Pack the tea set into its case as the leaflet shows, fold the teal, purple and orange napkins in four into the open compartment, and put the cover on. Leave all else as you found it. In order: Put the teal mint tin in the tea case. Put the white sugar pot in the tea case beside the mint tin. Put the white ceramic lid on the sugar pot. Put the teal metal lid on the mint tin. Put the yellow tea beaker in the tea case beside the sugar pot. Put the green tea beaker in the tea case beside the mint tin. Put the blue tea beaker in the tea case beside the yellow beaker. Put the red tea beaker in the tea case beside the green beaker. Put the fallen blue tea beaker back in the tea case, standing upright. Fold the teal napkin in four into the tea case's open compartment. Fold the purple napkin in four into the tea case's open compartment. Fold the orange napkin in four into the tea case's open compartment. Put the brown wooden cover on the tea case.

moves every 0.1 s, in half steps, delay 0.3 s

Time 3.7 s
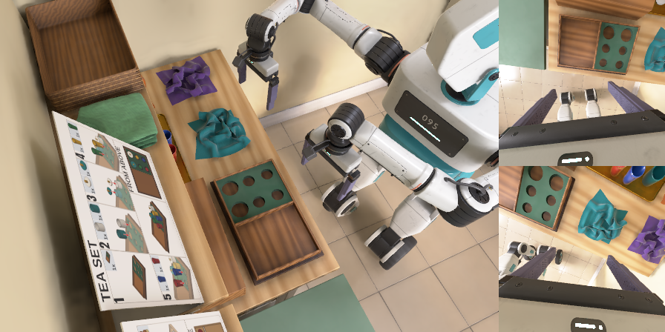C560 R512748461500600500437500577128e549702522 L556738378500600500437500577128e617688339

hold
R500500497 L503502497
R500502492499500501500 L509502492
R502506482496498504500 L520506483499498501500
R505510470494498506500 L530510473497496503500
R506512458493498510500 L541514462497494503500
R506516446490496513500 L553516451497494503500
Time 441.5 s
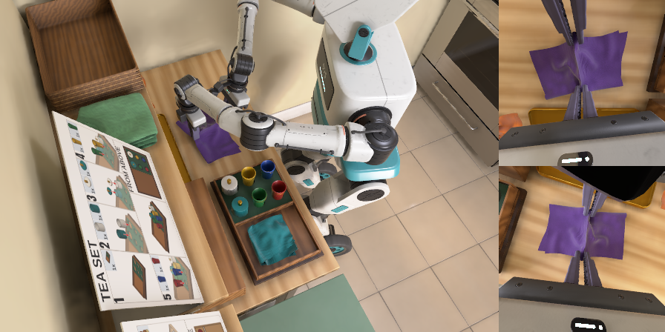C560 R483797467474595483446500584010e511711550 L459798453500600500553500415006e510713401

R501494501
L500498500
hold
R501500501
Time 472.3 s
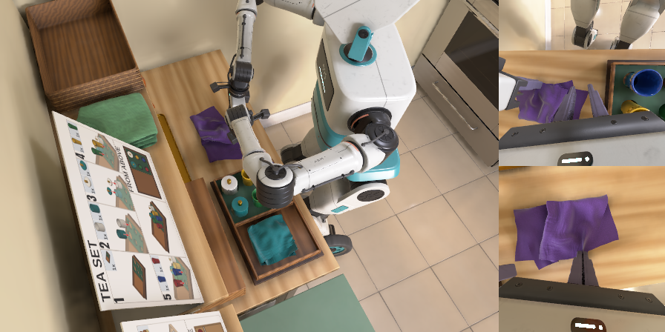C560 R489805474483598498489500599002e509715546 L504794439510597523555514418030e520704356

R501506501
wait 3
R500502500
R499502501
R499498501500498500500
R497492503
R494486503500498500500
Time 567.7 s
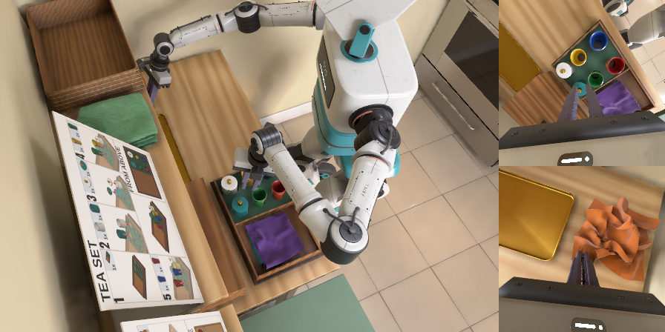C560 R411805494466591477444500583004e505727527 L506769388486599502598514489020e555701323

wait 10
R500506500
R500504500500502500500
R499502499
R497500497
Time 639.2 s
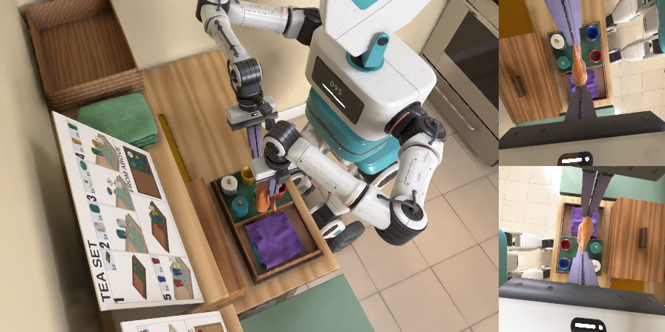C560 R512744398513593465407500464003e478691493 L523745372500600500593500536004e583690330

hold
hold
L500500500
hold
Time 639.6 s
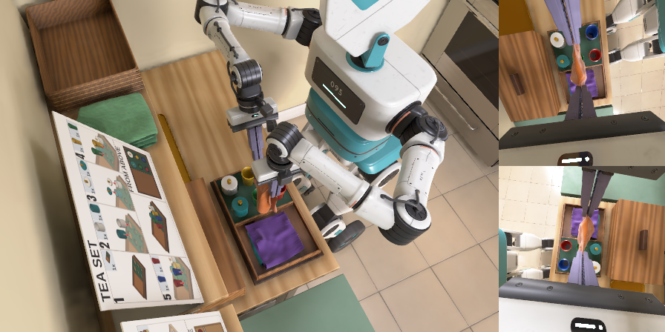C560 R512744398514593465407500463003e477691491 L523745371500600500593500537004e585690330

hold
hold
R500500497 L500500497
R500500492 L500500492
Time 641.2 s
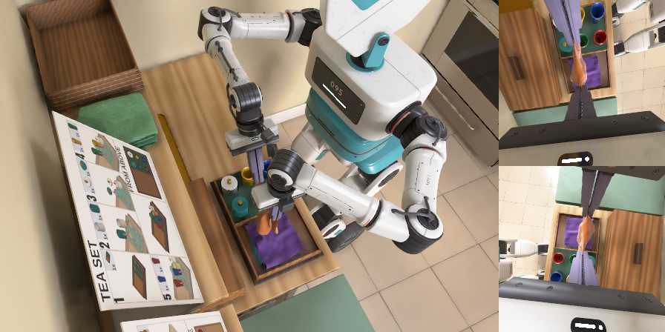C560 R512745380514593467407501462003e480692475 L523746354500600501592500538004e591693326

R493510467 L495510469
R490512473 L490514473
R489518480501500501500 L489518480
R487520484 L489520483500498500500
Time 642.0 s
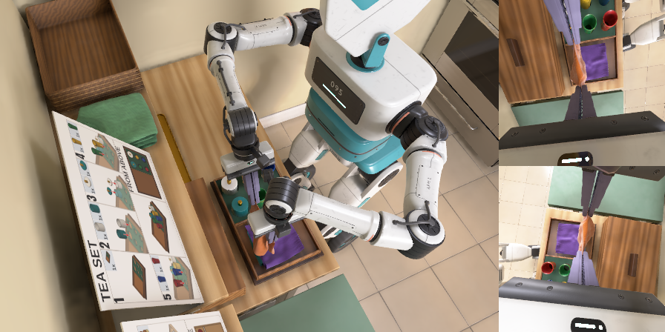C560 R509751367514594468408500461003e485694462 L521752340500600501592500540004e593696325

R492516491 L492514491500498500500
R493512493500500503500 L493512493
R493508496 L496508496
R497504497 L497504497
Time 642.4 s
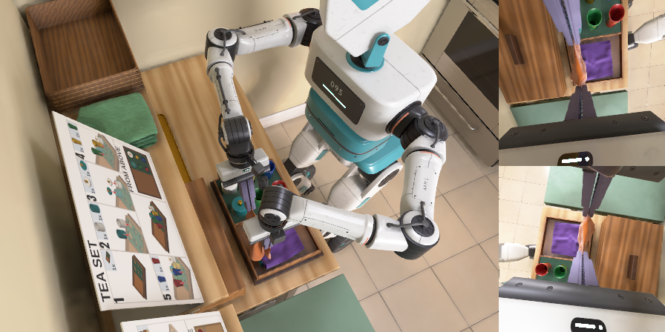C560 R507755364514594468408501460003e485697460 L518756338500600500592500540004e592698325

R499502499 L499502499
hold
hold
hold
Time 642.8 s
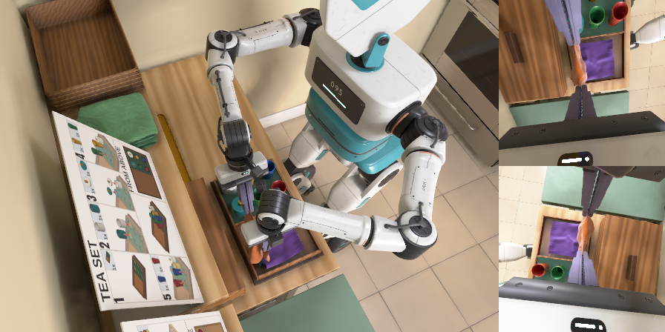C560 R506757363513594468408499460003e486698459 L517758337500600501591500540004e591699325

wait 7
R501502501 L500502500
R503506500501500499500 L503506500
R504510501 L504510501
R507514501 L506514500497500500500
R506516503 L506516500
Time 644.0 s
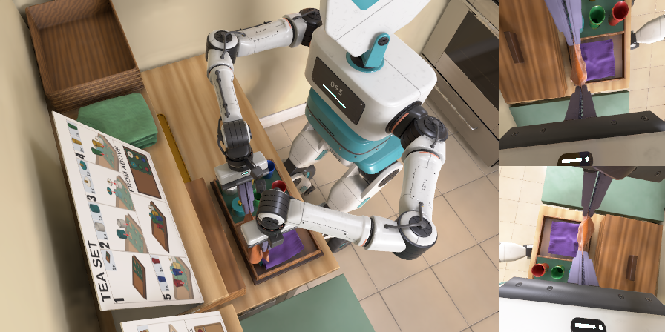C560 R506757363513594468408499460003e486698459 L517758337500600501591500540004e591699325

R506518503500498500500 L507516501
R506516500 L507516501
R507516501 L507518501
R510516504 L508516503
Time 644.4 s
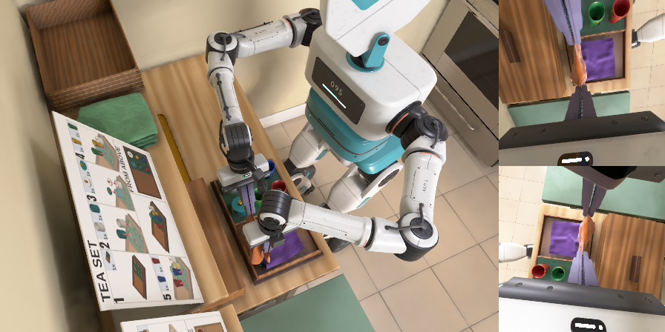C560 R507760364514594469409500460003e486700459 L518761337500600499592500540004e592700325

R513514507 L514514506
R515512507499502501500e499492504 L517512509500500503500
R520510509e499490504 L520510509499500504500
R523508512500500503500e499494504 L523508509
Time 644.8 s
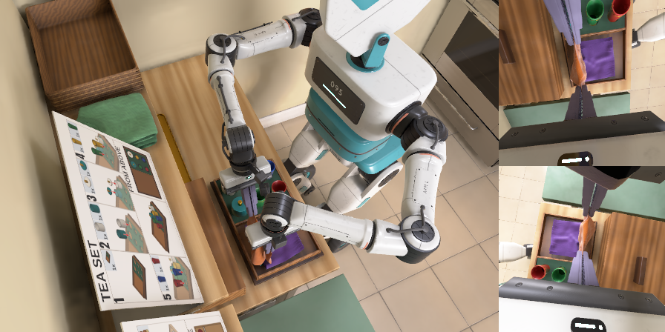C560 R509764364514594469409500459003e485702459 L520765338500600499592500540004e593702324

R523508512499500504500 L524508510499500501500
R521508510 L523508509499500504500
R520506509499502501500 L520506509
R517504506 L515506507
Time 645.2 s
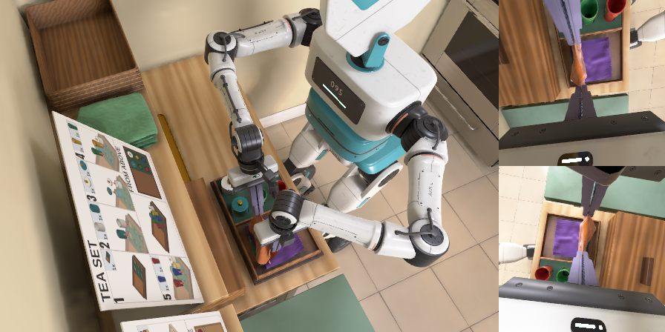C560 R513766366512594468408498460003e485700460 L525767340498600498592503540004e598703322

R510504504500500503500 L510504504500500500500
R506502503 L506502503
hold
hold
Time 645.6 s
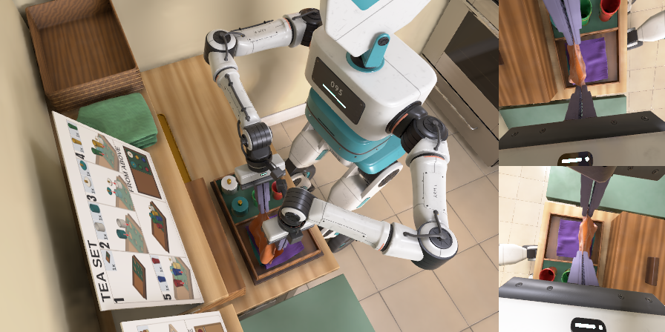C560 R517767368510594467408496461003e484700461 L528768342495600498591505540004e603704321

hold
hold
hold
hold
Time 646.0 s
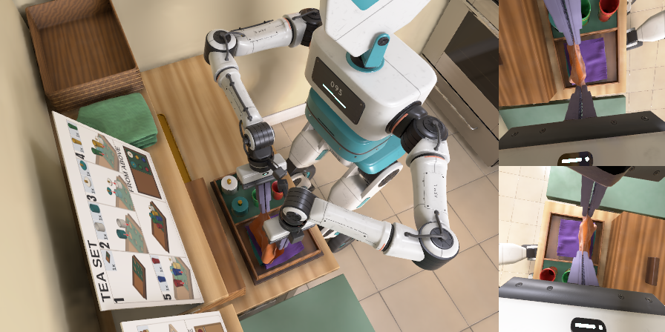C560 R518767368509594467408495461003e485700461 L529768342495600498591505540004e604704321

R503502500 L503502500499500501500
R504504501 L504504501
R508508503499500501500 L507508501499500501500
R511512506499500504500 L510512504499500504500
R513516507499502504500 L515516507497500506500
R518518507499502504500 L518518507497500506500
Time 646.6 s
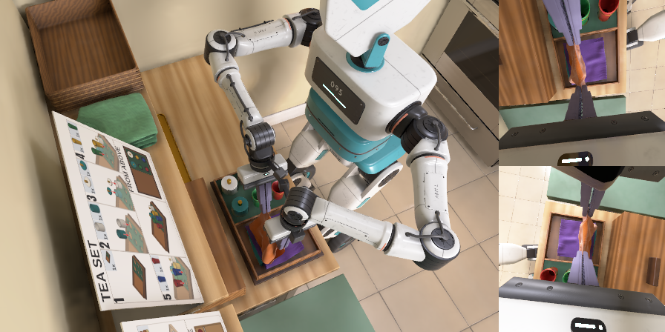C560 R518768368509594467408495461003e485700461 L530769342495600497591506540004e604704321

R520520509497502506500 L518520507497500506500
R520522509497502506500 L520522509499500507500
R520522509497504506500 L521522510497500506500
R520522509497504506500 L520522509497500506500e524500499
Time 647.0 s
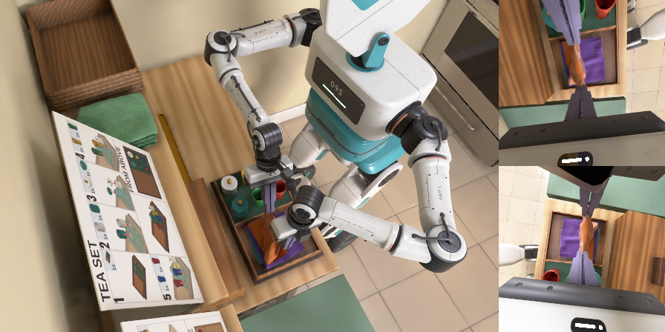C560 R522772370506594466408492462003e485700460 L533772344491599495591510540004e609706320

R518522510499502507500 L520522509497500506500e524502499
R517520509497502506500 L518520507499500507500
R518520507497502506500 L518520507500500506500
R517520509499502504500 L517520506499498504500
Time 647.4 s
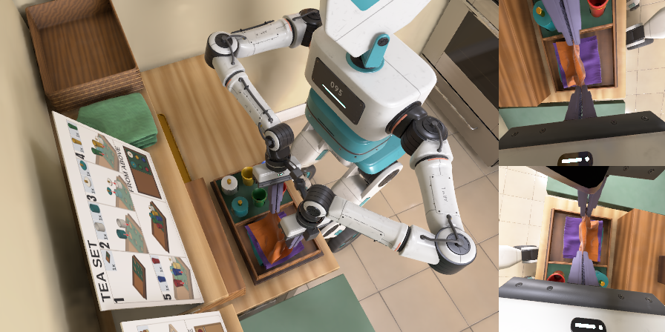C560 R526777372501593463407487465003e485700459 L537777346486599493590516540004e614707319

R515518507499502504500 L515520507497500506500
R515518507499502504500e507496490 L515518507
R515520507497502506500 L515518507499500504500
R514518506497502506500 L514520506497500506500
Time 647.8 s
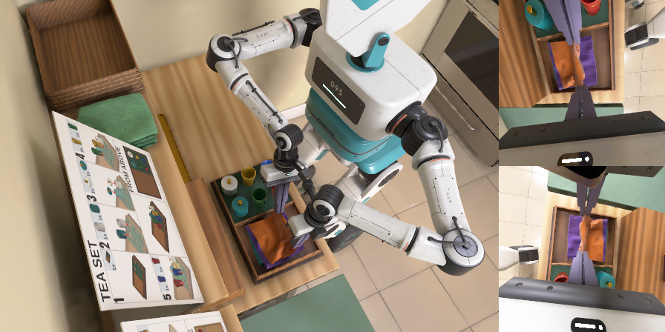C560 R530781374496592462408482466003e487701457 L541782347482598492589520540004e620709319

R515518507499502504500 L514520506497500506500
R515518507499502504500 L515518507499500504500
R513518507499502504500 L515518507499500504500
R513518507499502504500 L514518506499500504500
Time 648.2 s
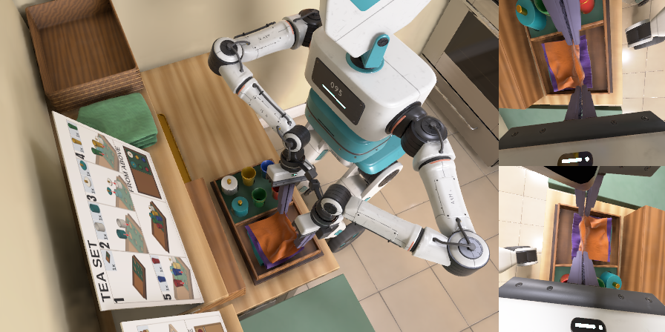C560 R533785375492591460408478468003e488701454 L544786349478597490589524539004e624712319

R513516507499500504500 L513514504497500503500
R510512504499500504500 L510512504497500503500
R506508503 L506508503
R504506501 L504506501
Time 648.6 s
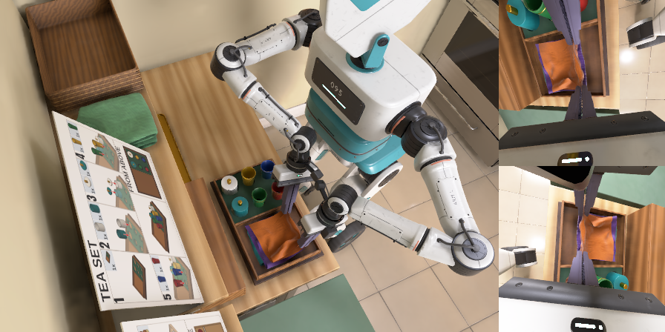C560 R536789376489590459408475470003e490703451 L547790350475596489588528539004e628714320

L503502500
hold
hold
hold
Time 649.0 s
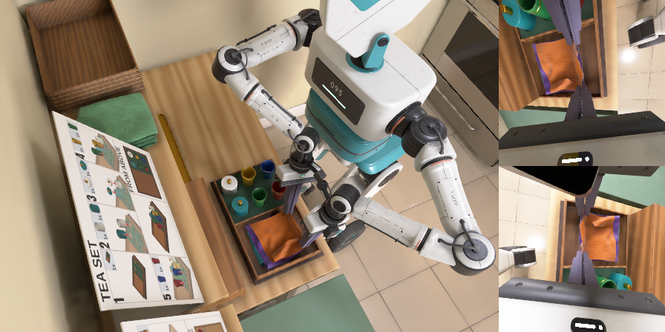C560 R537790377488590458408474470003e491704450 L549791351474596488588529538004e629715320

hold
hold
R500500500500502500517 L500500500500500500517
hold
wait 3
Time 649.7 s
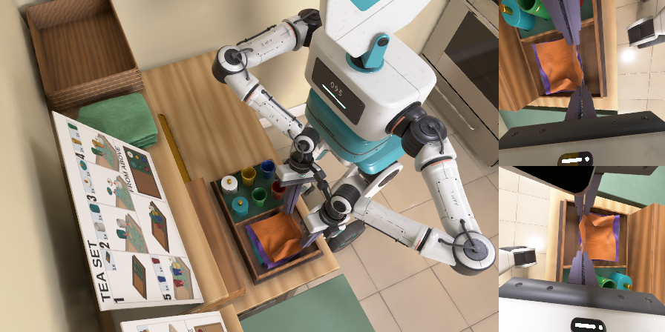C560 R537790377487590459408474470003e491704450 L549791351474596488588529538004e630715320

hold
hold
hold
hold
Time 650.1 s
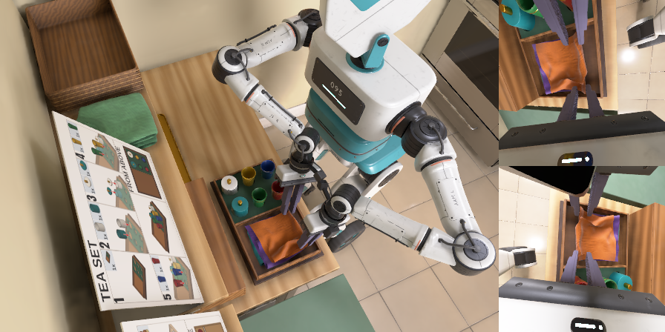C560 R537790377487590459408474470020e491704450 L549791351474596488588529538021e630715320

hold
R501500501
R504498501 L503498500
R506498503 L504498501
R507498504 L507496504
R510496504 L510496504
R510492504 L511494506
R511490506 L511492506
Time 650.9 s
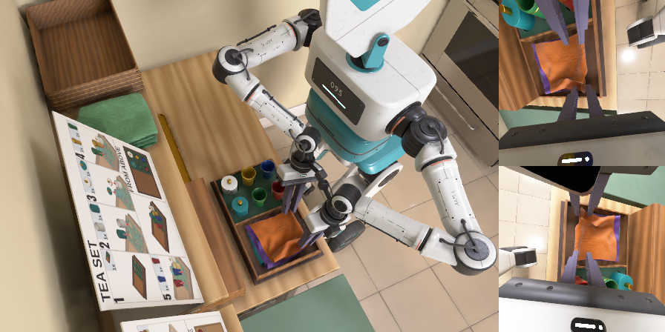C560 R538790377487590459408474471020e491704449 L549791351474596488588529538021e630715320

R511490506501498499500 L511488506
R513486504 L511484506501500499500
R510480504501498496500 L510482504501500496500e504488499
R506476503501498496500 L507476501503500494500e496482499
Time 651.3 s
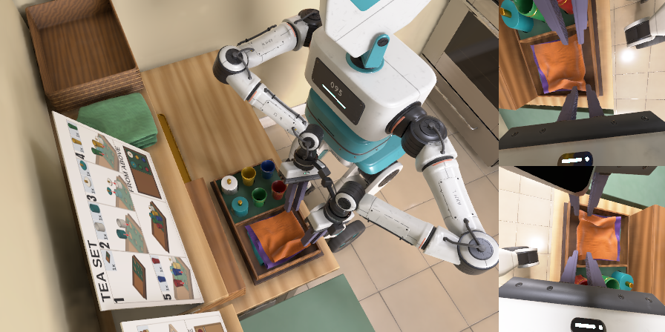C560 R540788379488590459408474470020e492703449 L552790352474596488588529538021e632714320

R503472500503498494500 L503472500504500493500
R499466499504498493500 L499466499504500493500
R494460497503498492500 L494462497503500492500
R493458496503496492500 L492458497503500492500
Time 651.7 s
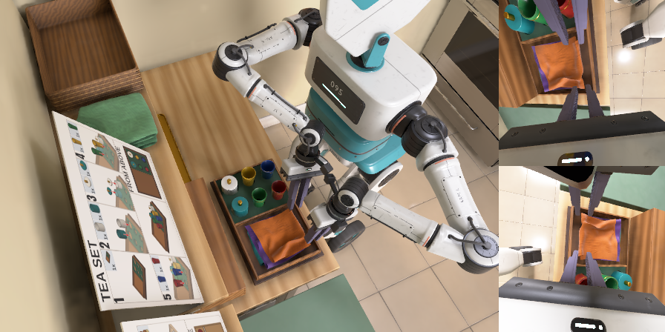C560 R542785379490591459408476469020e491701450 L554786353476596489588527539021e633712320

R490458493503496492500 L492458494504500490500
R492464494504498493500 L492464494503500492500
R493472496503498494500e496484513 L493472496503500494500
R496480496501498496500e499488507 L496480499501500496500
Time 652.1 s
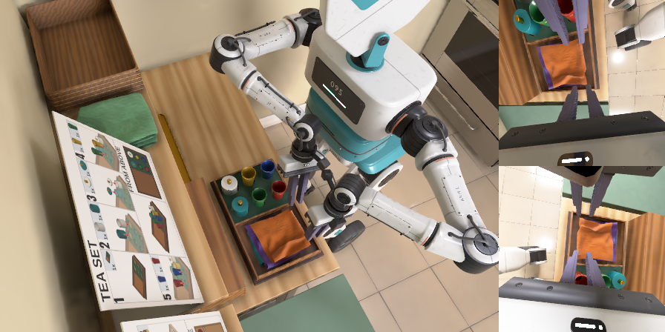C560 R541776379496592462408482466020e489698454 L553777352482598491590520539021e630709320

R499488499 L499488499
R500494500 L499494499
hold
hold
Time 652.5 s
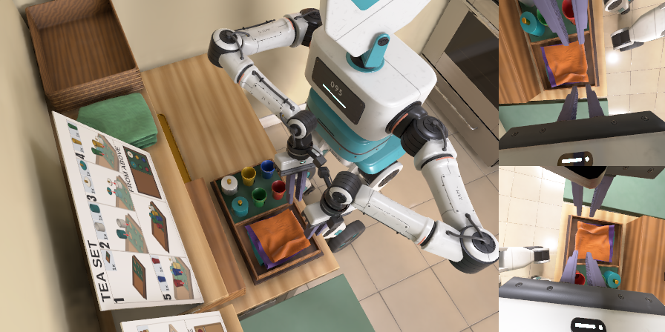C560 R540770378501593464408487464020e488695456 L551771352487599494591515540021e626706320

hold
R497500500499502499509 L503500497
R494498500499506499517 L507498496501498499500
R490498498497510497500 L514498492503496500500
R484498496494516497526 L520498486506494500500
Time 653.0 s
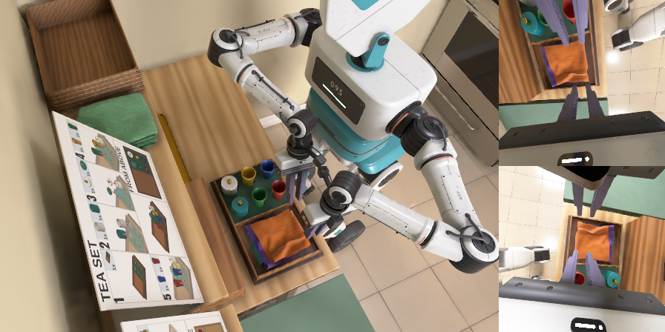C560 R540769378501593463407487464020e488695456 L551770351487599494591515540021e626706320

R475498494492524494500 L527498482507494499500
R468496493489528494508 L533496476509494497500
R465496493489530494500 L536496473510492499500
R468496493489532494508 L537496475510490499500
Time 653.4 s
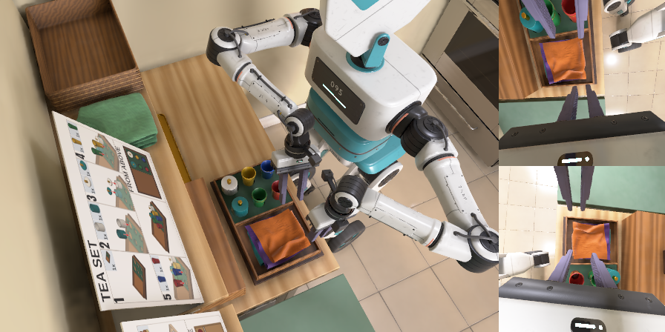C560 R537769377500592460404488474046e487695458 L555770349487599496589513543021e631707320

R466494494489532494500 L537496475510490499500
R463494494489532494509 L537496475509492497500
R465496493489532494500 L537496475510492496500
R465498493487530496506e497498508 L537496475511492497500
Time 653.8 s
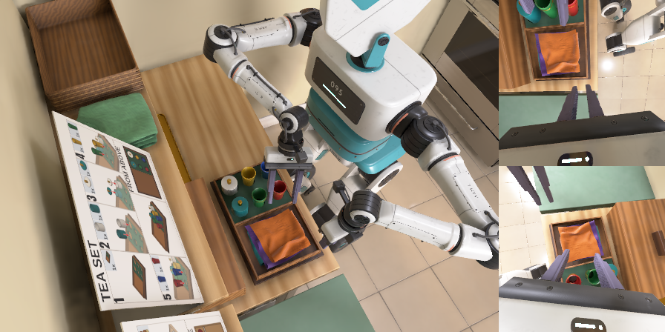C560 R530768375494588453400492498062e485696462 L563769343488599503586509549021e642708323

R460498491489530497500e499502504 L537496475510492499500
R458496488489532497507e499506501 L538496476508492500500
R452500485490532498500 L540498478508490500500
R446502480491532503506 L541502479507490501500
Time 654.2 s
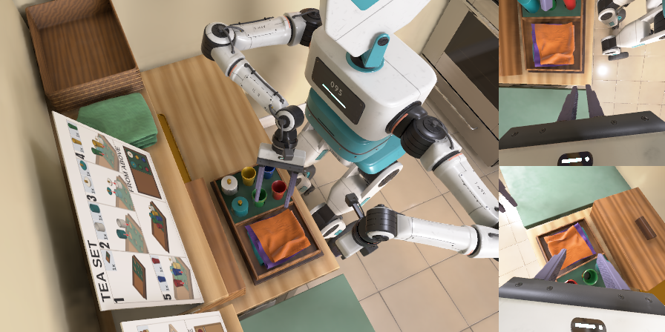C560 R522767374485584448402497522077e483697465 L571768338489599510583503555021e651710326

R442506475493532504500 L544504482506492503500
R437508473491534506506 L545504483507492504500
R434510473493534507500 L547506485507490504500
R434510473493532507507e514508472 L547506485506490506500e545516540
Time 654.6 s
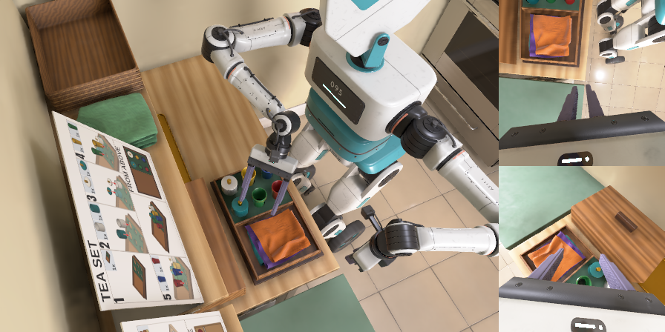C560 R511767370473580447411499545090e483699464 L579768333487598515579501561021e661711331

R435510471493532507500 L547506485506492506500
R434508473493532507506 L547506485506492506500
R435510471493532507500 L548506483507490504500
R435510474493532507504 L547504482507490504500
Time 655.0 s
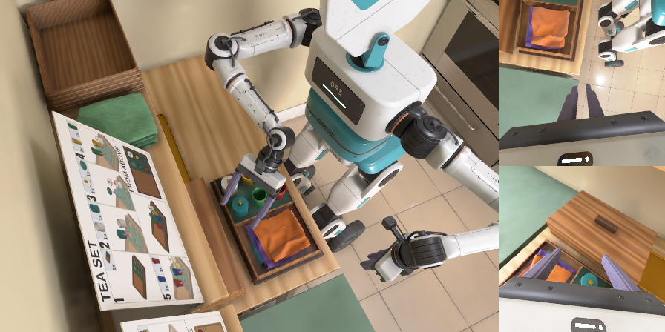C560 R496769364456576452425498566103e485702459 L590769330482597519575501566021e671713340

R438510474493532507500e526514463 L545504483506492506500
R439508475493532507500 L544504485504492504500
R448506478494526506500 L538504488504492504500
R458506483496520504500 L530504490504494504500
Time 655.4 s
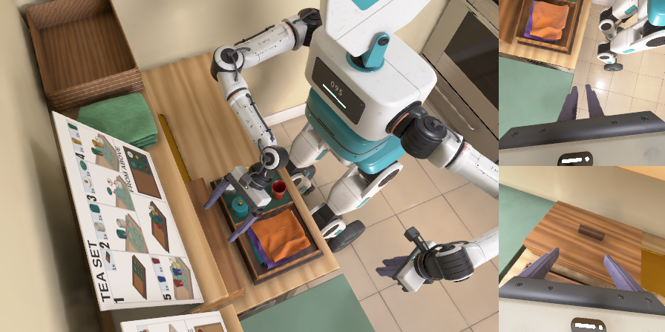C560 R482771358442572461443499582112e489706452 L600770326477595522570501571021e679716348

R472504488496514504500 L520504495504496501500e507512513
R485502493497508503500 L513502496e503510506
R492502497 Le501502501
L503500500
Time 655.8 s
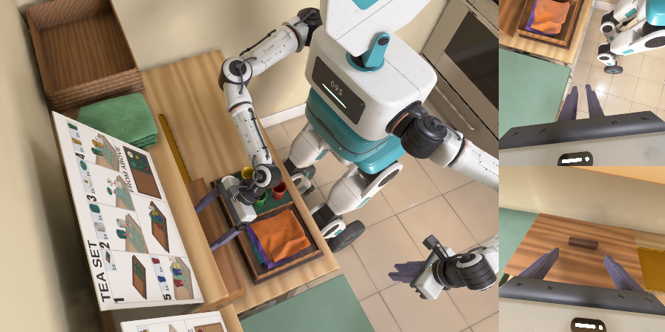C560 R471773354433568470460500592112e495709444 L608771324472593524566501575021e684717355

R500498500500500500500
hold
R501500499500500500497
R497502497500500500497
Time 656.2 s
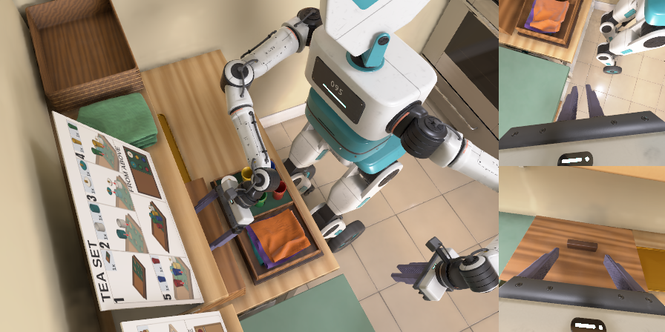C560 R470773353432567471462501592112e497711443 L609771324472593525566500575021e684718355

R493502496
R486504494
R480508491501500501500
R475510488
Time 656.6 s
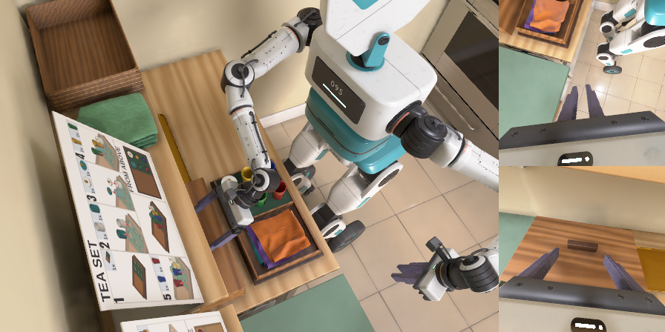C560 R469773353432567472462501593111e497711443 L609771323472593525566500575021e684718355

R473512487500500500496
R473512487
R475510488
R479512490
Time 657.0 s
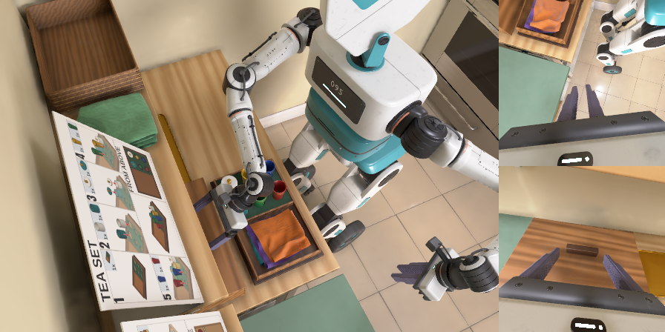C560 R465775351431567472462500593105e498712442 L609771323472593525566500575021e684718355

R482514493
R483512494
R487510496
R493508496
